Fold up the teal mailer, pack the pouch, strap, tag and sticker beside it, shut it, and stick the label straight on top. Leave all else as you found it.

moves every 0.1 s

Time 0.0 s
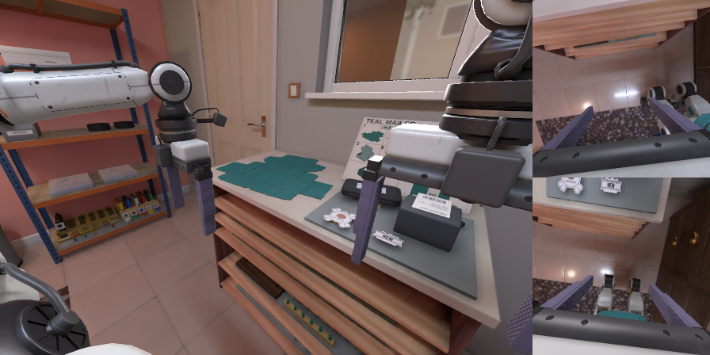C522 R544550289500600500573500431128e582495225 L459562341500600500572500431128e397506301 E544523

hold
R500498500 L500498500
R500494500e500494500 L500493500e500494500
R500488500e500486500 L500487500e500487500
R500482500e500481500 L500482500e500481500
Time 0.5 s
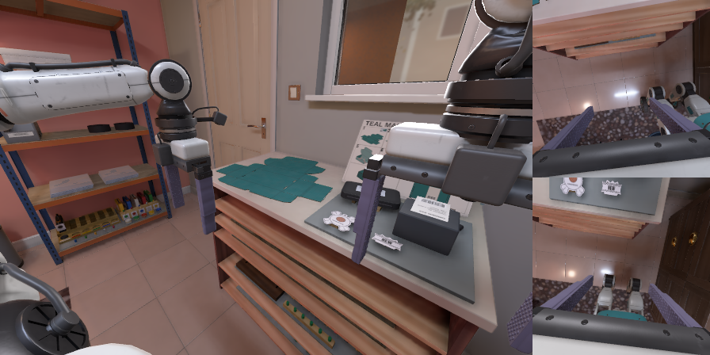C522 R544550289500600500573500431128e582496225 L459561341500600500572500431128e397507301 E544523

R500477500e500479500 L500478500e500479500
R500474500e499478500 L500475500e501477499
R500477500e499479500 L500477500e501478499
R500480500e500480500 L500480500e500480500
R500481500e500480500 L500480500e500481501
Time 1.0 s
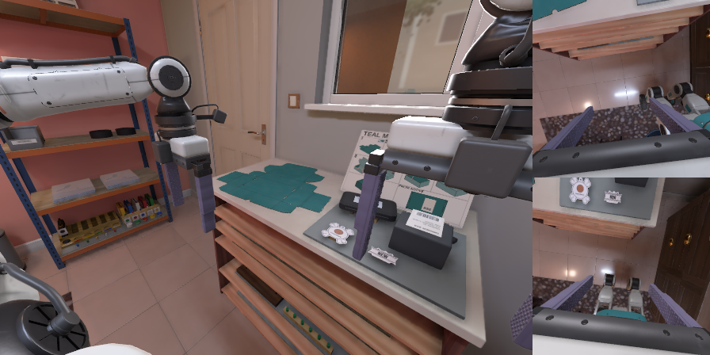C522 R544548289500600500573500431128e581496225 L459560341500600500572500431128e397506301 E544523

R500480500e500480500 L500480500e500481500
R500480500e500481500 L500480500e500480500
R500480500e500480500 L500480500e500480500
R500481500e500480500 L500481500e500480500
R500481500e500481500 L500482500e500481500
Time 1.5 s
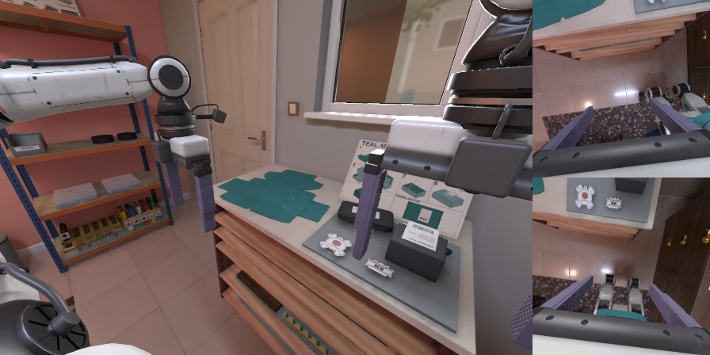C522 R544548289500600500573500431128e581496225 L459560341500600500572500431128e397506301 E544523

R500482500e501482500 L500482500e500482500
R500481500e500481500 L500481500e500481500
R500482500e500481500 L500481500e500481500
R500482500e500481500 L500482500e500481500
R500485500e502482500 L500485500e499483501
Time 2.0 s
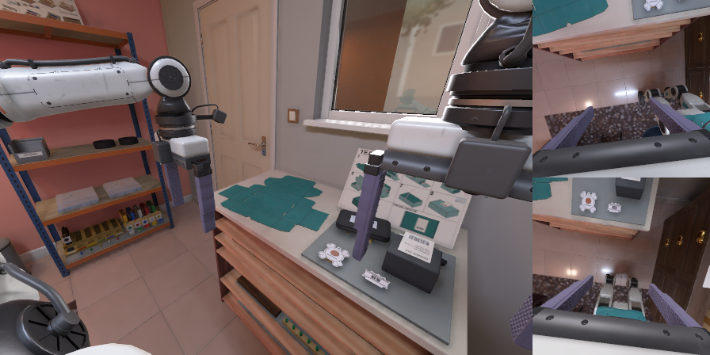C522 R544549289500600500573500431128e581496225 L459561341500600500572500431128e397506301 E544523

R500491500e502486500 L500491500e499487501
hold
hold
hold
hold
L500499500
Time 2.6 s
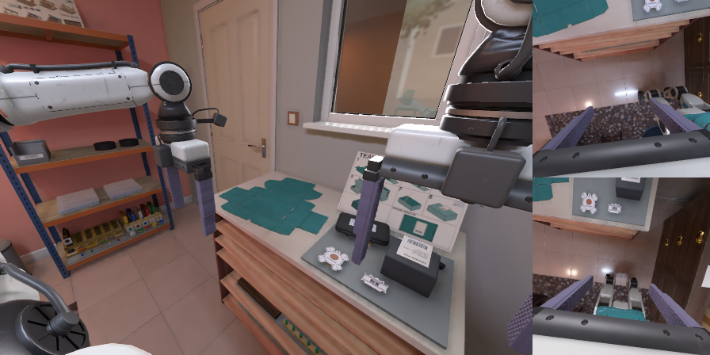C522 R544550289500600500572500431128e582495225 L459562341500600500572500431128e397506301 E544523

E497501
E481507
E454518
E421531
E391542
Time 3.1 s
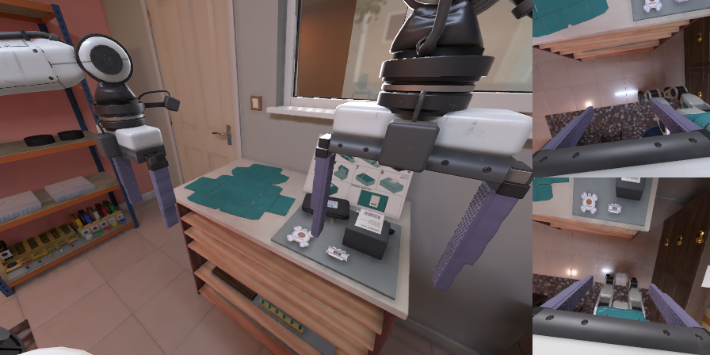C527 R529548297500600500586500449128e580493244 L435560329500600500586500449128e383504276 E531528

E368551
E355556
E351558
E358555
E375549
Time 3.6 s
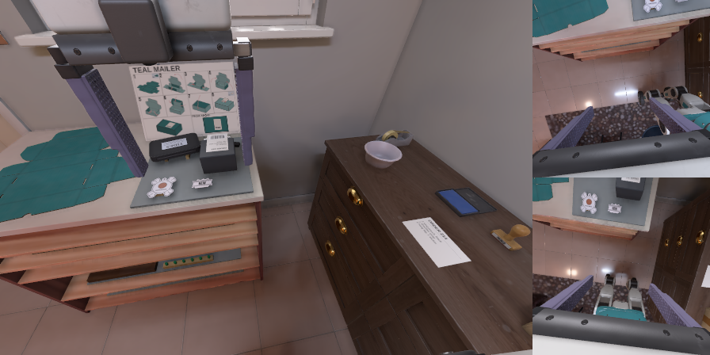C544 R471541300500600500597500525128e545486298 L382553256500600500597500524128e382497182 E486545

E401538
E434525
hold
hold
hold
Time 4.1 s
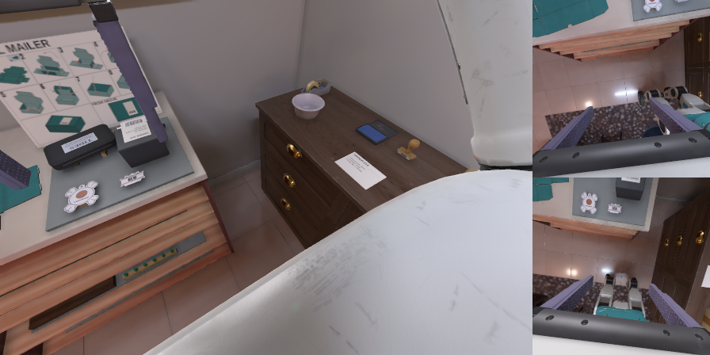C551 R452539290500600500586500552128e524484309 L379551222500600500586500551128e401495151 E469551

hold
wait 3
B500500502
B500500508
B500500517
B500500527
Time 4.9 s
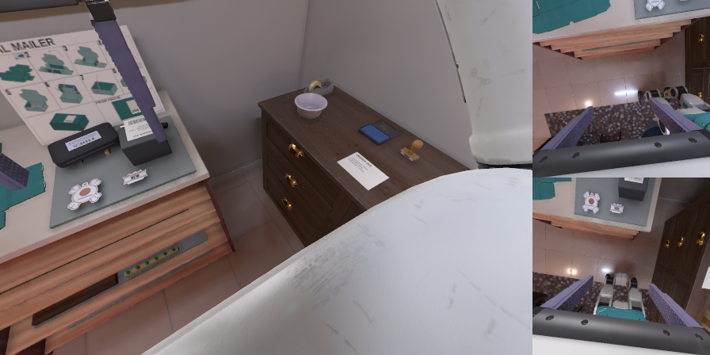C551 R452539290500600500586500552128e523484309 L379551222500600500586500551128e401495151 E469552

R499500499 L500500499 B500500536
B500500544
L500500499 B500500551
B500500557
L500500499 B500500563
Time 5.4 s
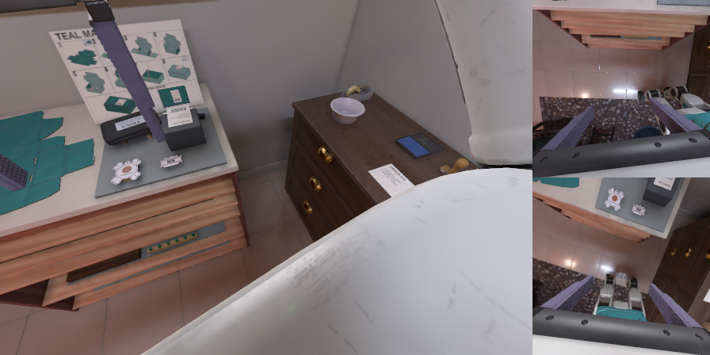C551 R452539290500600500586500552128e521484310 L379551222500600500586500551128e403495148 E469552

B500500569
B500500573
B500500576
B500500578
B500500579
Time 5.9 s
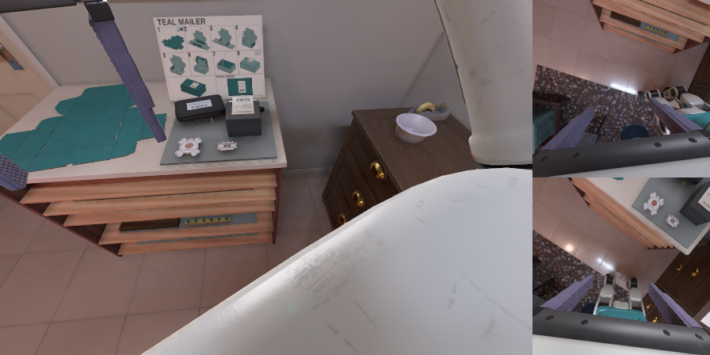C551 R452539290500600500586500552128e523484309 L379551222500600500586500551128e401495150 E469552

B500500579
B500500577
B500500575
B500500572
B500500568
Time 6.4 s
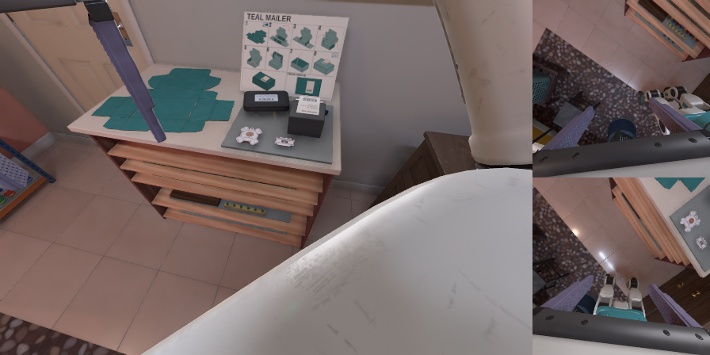C551 R452539290500600500586500552128e523484309 L379551222500600500586499551128e401495150 E469552

B500500563
L500500500 B500500557
B500500550
B500500543
L500500501 B500500535
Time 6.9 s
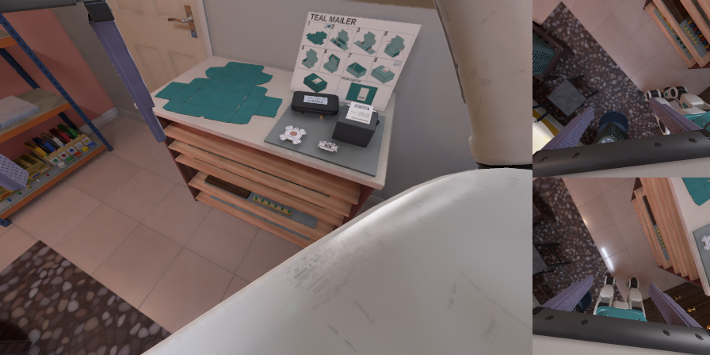C551 R452539290500600500586500552128e523484309 L379551222500600500586500551128e401495151 E469552

B500500526
B500500517
R501500501 L500500501 B500500508
B503500502
B509500499
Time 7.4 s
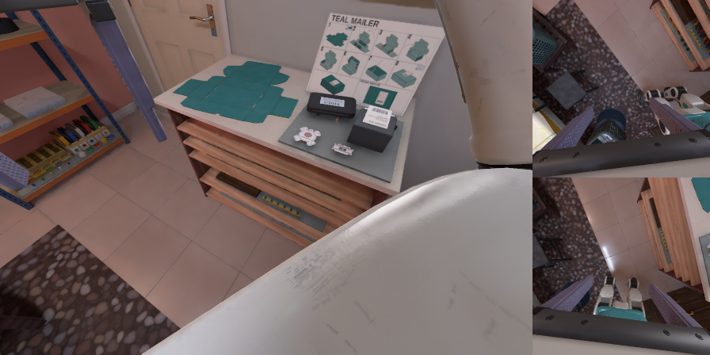C551 R452539290500600500586500552128e523484310 L379551222500600500586500551128e401495151 E469552

L500500501 B518500500
B526500500
B534500500
B541500500
B548500501
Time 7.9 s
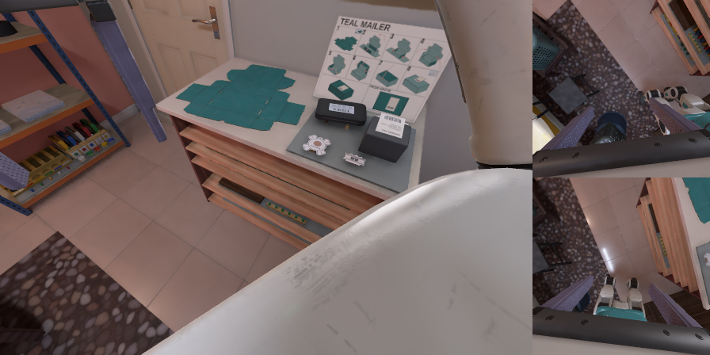C551 R452539290500600500586500552128e523484310 L379551222500600500586500551128e401495151 E469551

B554500501
B558500500
B562500500
B565500500
B567500500
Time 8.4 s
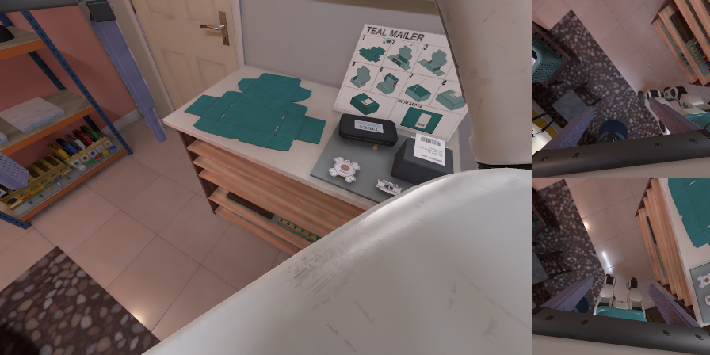C551 R452539290500600500586500552128e523484310 L379551222500600500586500551128e401495151 E469552

B568500500
B568500501
B567500501
B565500500
B561500500
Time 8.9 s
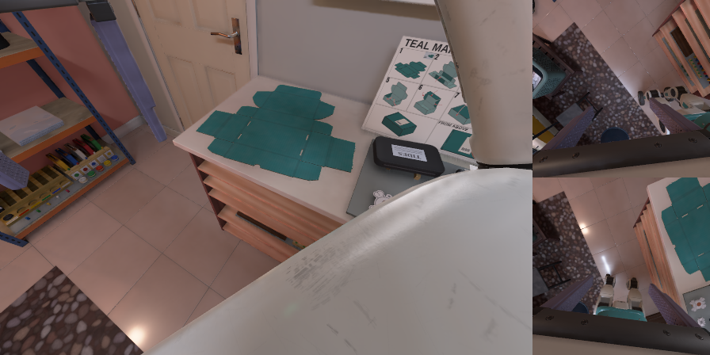C551 R452539290500600500586500552128e524484309 L379551222500600500586500551128e401495151 E469552

B557500500
B552500500
B547500500
B540500501
B533500501
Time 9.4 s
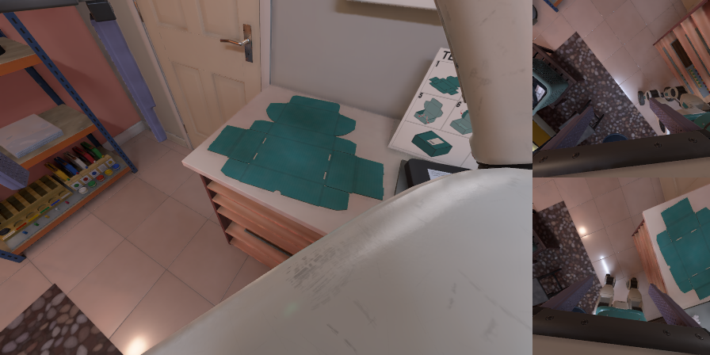C551 R452539290500600500586500552128e524484309 L379551222500600500586500551128e401495151 E469552

B525500500
B517500500
B509500500
B504500496
B504500484
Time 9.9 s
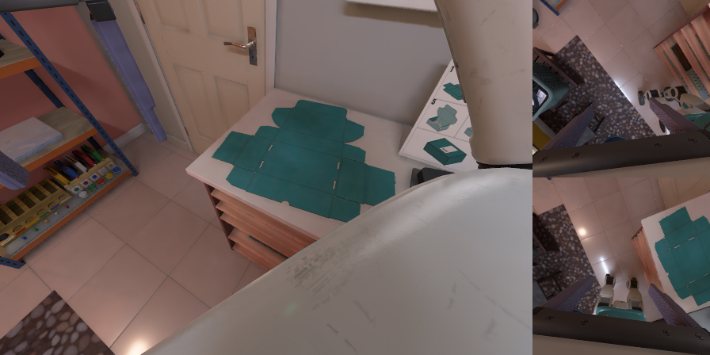C551 R452539290500600500586500552128e524484310 L379551222500600500586500551128e401495151 E469552

B508500469
L500500503 B513500454
B516499443
R501500501 B518499436
B519499434
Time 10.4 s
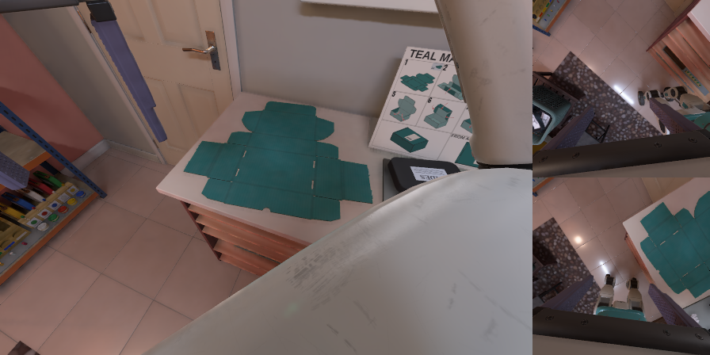C551 R452539290500600500586500552128e524484310 L379551222500600500586500551128e401495151 E469552

L500500500 B518499436
B516499442
R500500500 B513499451
B510500464
B505500480
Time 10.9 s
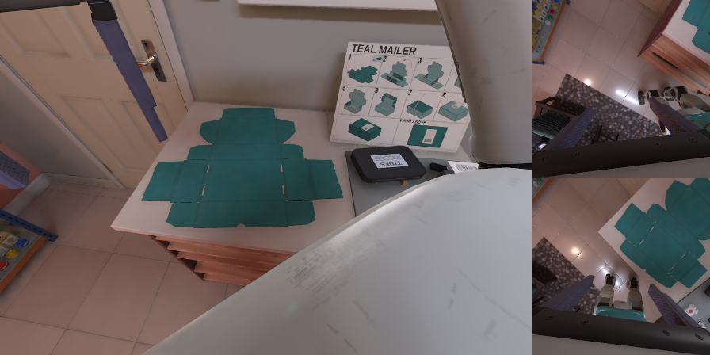C551 R452539290500600500586500552128e524484309 L379551222500600500586500551128e401495151 E469552

L500500498
R499499498 L500500497 B500500500
B501500499
B501500496
R500501501 B501500494
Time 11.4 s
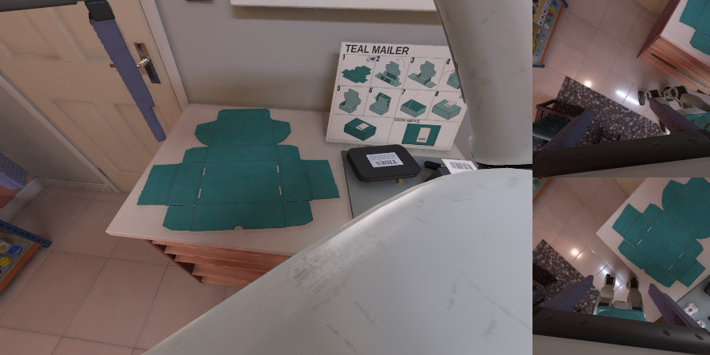C551 R452539290500600500586500552128e523484309 L379551222500600500586500551128e401495151 E469552

B502500492
B503500491
B503500490
B503500489
B503500488
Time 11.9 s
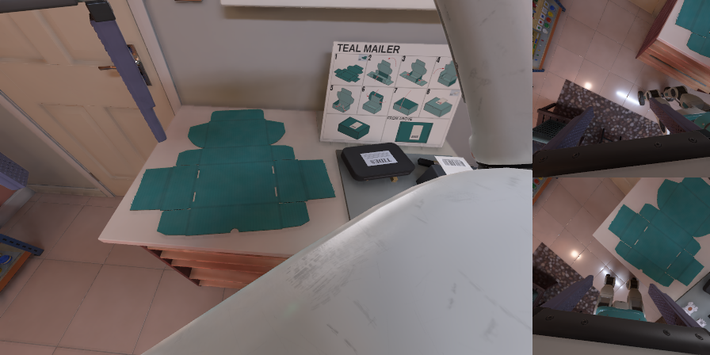C551 R452539290500600500586500552128e523484309 L379551222500600500586500551128e401495151 E469552

B504500487
B504500486
B504500485
B504500485
B505500484
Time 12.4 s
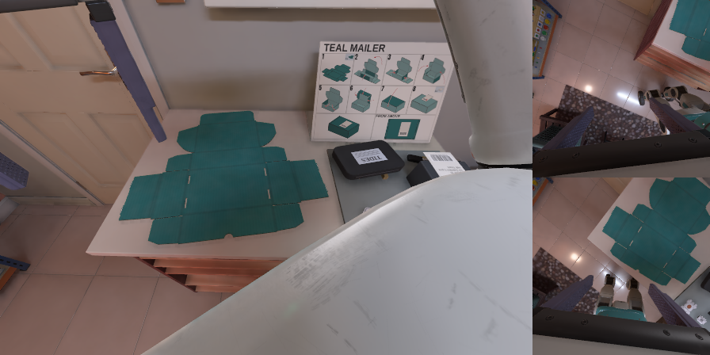C551 R452539290500600500586500552128e523484310 L379551222500600500586500551128e401495151 E469552

B505500483
B504500483
B504500483
B505500483
B505500483
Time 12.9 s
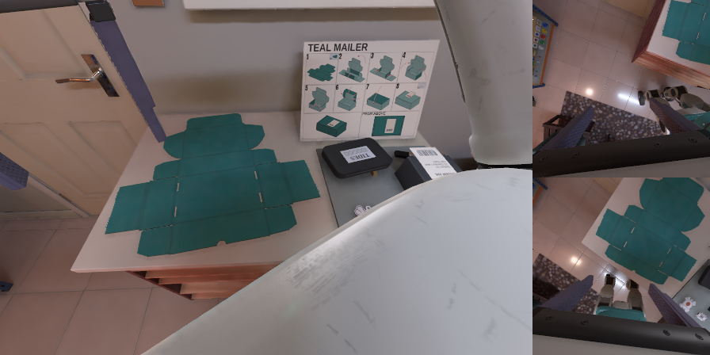C551 R452539290500600500586500552128e523484310 L379551222500600500586500551128e401495151 E469552

B505500483
B505500484
B504499484
B504499484
B504500485
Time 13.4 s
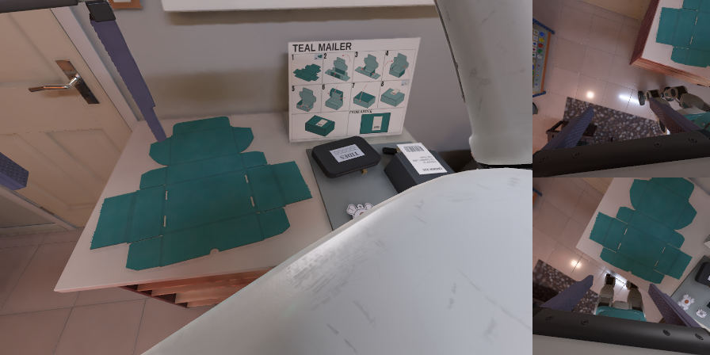C551 R452539290500600500586500552128e523484310 L379551222500600500586500551128e401495151 E469552

B504500486
B504500487
B503500488
B503500489
B503500491
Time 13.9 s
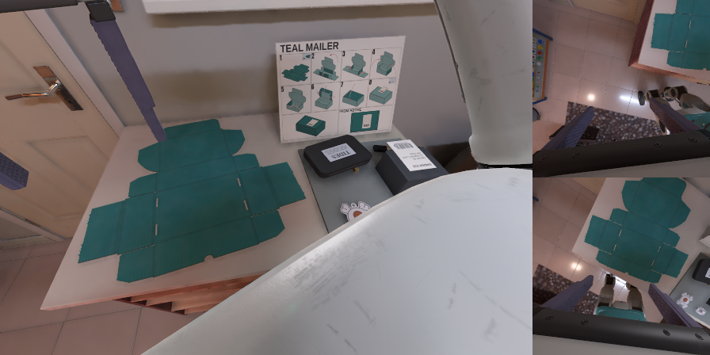C551 R452539290500600500586500552128e523484310 L379551222500600500586500551128e401495151 E469552

B502500492
R500500500 B502500493
B501500494
B501500496
B501500497
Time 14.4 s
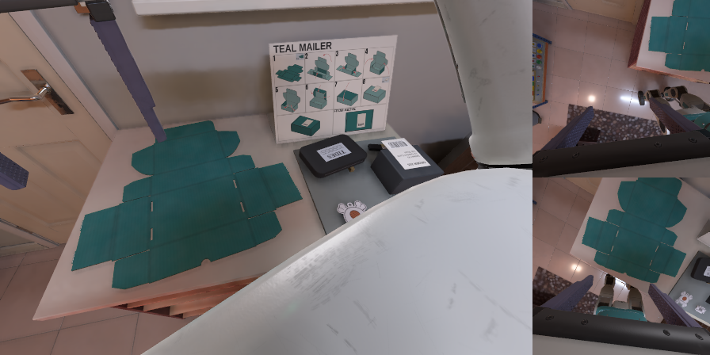C551 R452539290500600500586500552128e523484309 L379551222500600500586500551128e401495151 E469552

hold
hold
hold
hold
hold
hold
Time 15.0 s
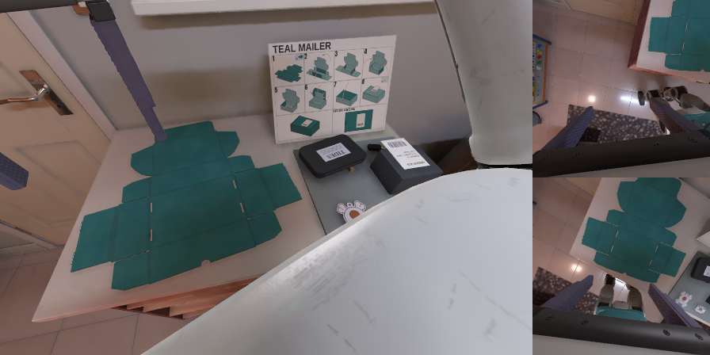C551 R452539290500600500586500552128e523484309 L379551222500600500586500551128e401495151 E469552

hold
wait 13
L500502502502499499500
L500505504504499497500
L499507506505498495500
L499510509507498493500e490520496
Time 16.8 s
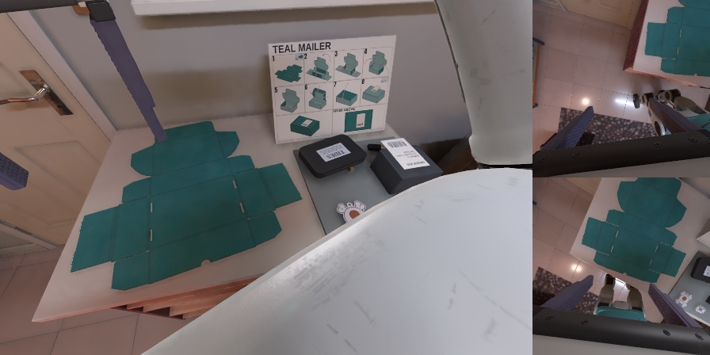C551 R452539290500600500586500552128e523484309 L379554224506600507584492553128e400498150 E469552

L500512513509498492500e488527495
L501514517510497491500e487530497
L503515522511497489500e485533500
L506515528512499488500e483536505
L509516534512500487500e481538511
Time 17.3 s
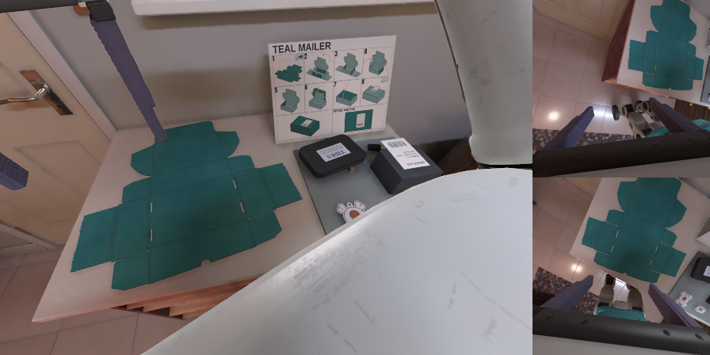C551 R452539290500600500586500552128e523484310 L381561237526593528578463551128e392516150 E469552

L512515539511501486500e480537517
L516512545511503486500e479535524
L521510549510505487500e480536530
Re500500500 L525507552508506488500e481530537
L526506551505507491500e482522543
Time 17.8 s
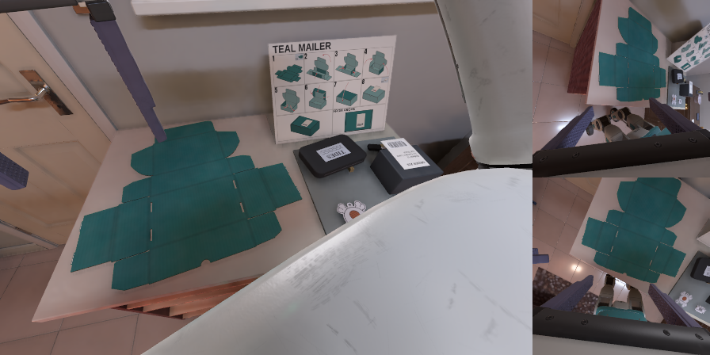C551 R452539290500600500586500552128e524484310 L392567262550577539569437536128e381536164 E469552

L525505551502508494500e483516552
L521507544497508498500e487509553
L516507538494507503500e491500553
L514506536492507507500e495492554
L512503534491506510500e499485554
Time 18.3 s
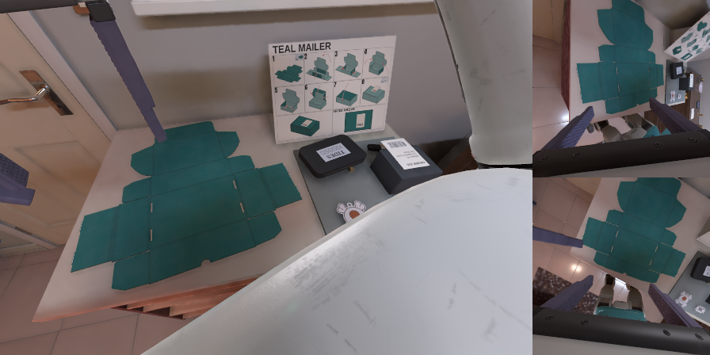C551 R452539290500600500586500552128e523484309 L402571286553582523575442531128e374539195 E469552

Re500500500 L510500530491506512500e503477550
L507497526492505514500e507473545
L503494524493503516500e510472540
L500492521494502517500e513470536
L497490518494501517500e515470530
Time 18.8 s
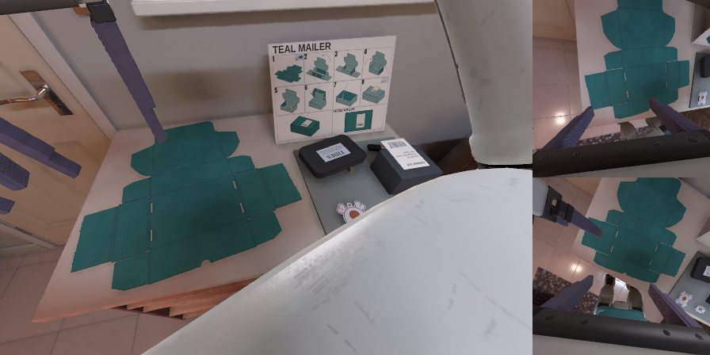C551 R452539290500600500586500552128e523484309 L404568299528596506590472532128e378523220 E469552

L495487514495500516500e516471527
L494486512497500515500e515474520
L494487510498499513500e514478516
L495489507498499511500e512483512
L496491505499499508500e509487508
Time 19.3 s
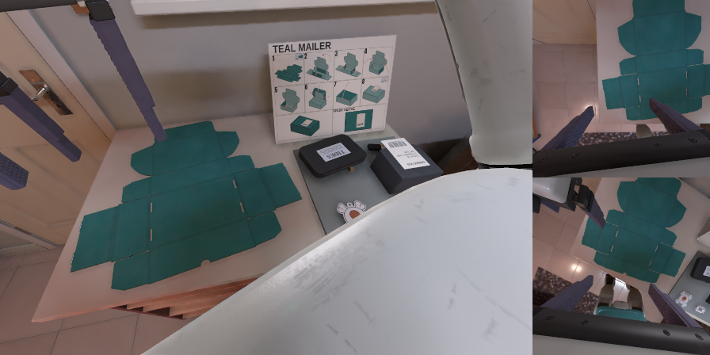C551 R452539290500600500586500552128e523484309 L401561305503600500594497534128e386510231 E469552

L497494503500499505500e505492504
hold
L500500500
hold
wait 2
R500500499499501500500
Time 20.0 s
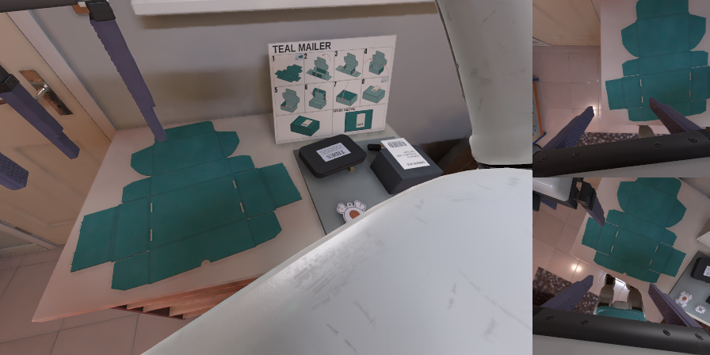C551 R452539290500600500586500552128e523484309 L401560305500600500594500535128e388508232 E469552

R498501495497502501500
R497501491495504502500
R496501487493507503500e505499502
R494500483490510504500e507498502
R492498478487513504500e508500504
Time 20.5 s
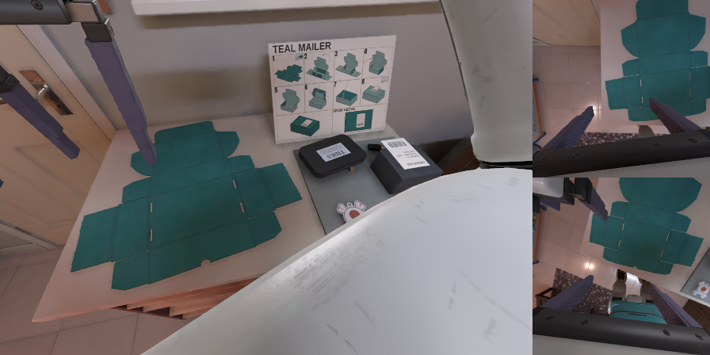C551 R450539283494599486592511539128e525484311 L401560305500600500594500535128e388508232 E469552

R491496474483516504500e509501506
R490493471480518504500e511502507
R488488470478521503500e512502507
R486483468475524502500e512502507
R483477468471527500500e514502508
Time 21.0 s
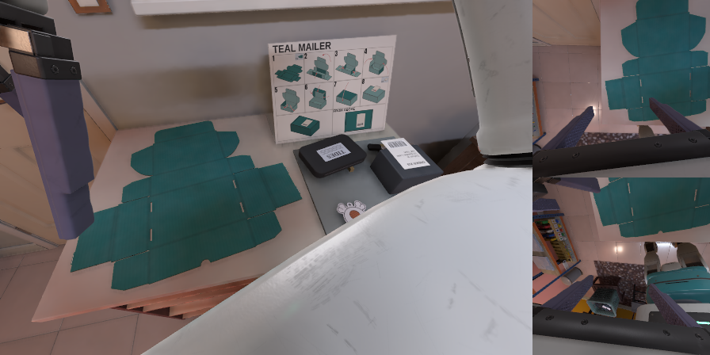C551 R443533266476585453597522491128e531485314 L401560305500600500594500535128e388508232 E469552

R482470472467529498500e515503509
R480463478464532495500e517504509
R477457485460534492500e518505509
R475453495456534490500e518505509
R474451508453535487500e520506510
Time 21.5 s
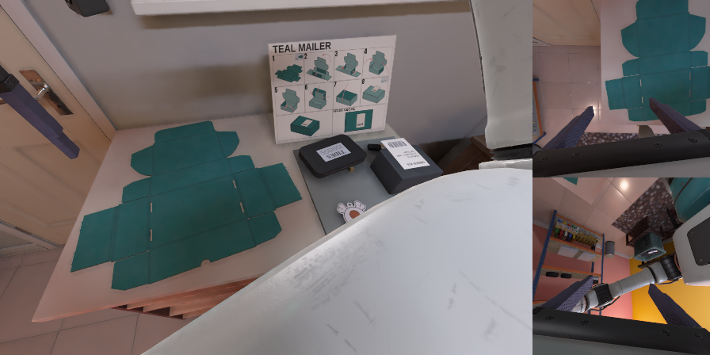C551 R430510258445543428570476432128e540486318 L401560305500600500594500535128e388508232 E469552

R473452523449536484500e521507509
R474457537446536482500e521507508
R476465552443535480500e522508508
R480476566440535480500e522508508
R487492577438535479500
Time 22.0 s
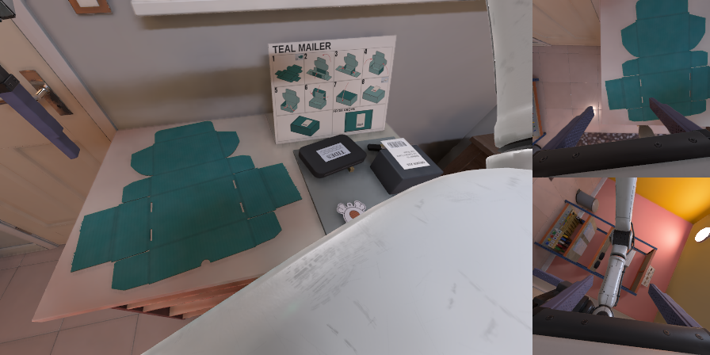C551 R417492285410504457505402480128e552490322 L401560305500600501594500535128e388508232 E469552

R495508582436535479500
R501519578436535481500
R505522567439533484500
R508520552444531486500e506492494
R512518539448531488500e502485489
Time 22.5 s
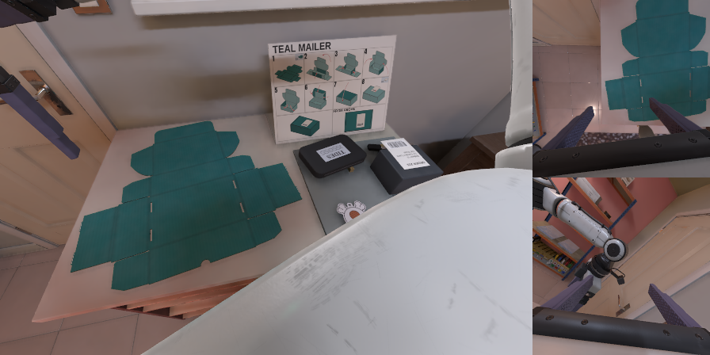C551 R420502322402518510499446584128e560491323 L401560305500600500594500535128e388508232 E469552

R519523535453532489500
R528534540460532488500
R538544547468530486500e505507505
R545550546474528485500e507516510
R549552538476525485500e507517510
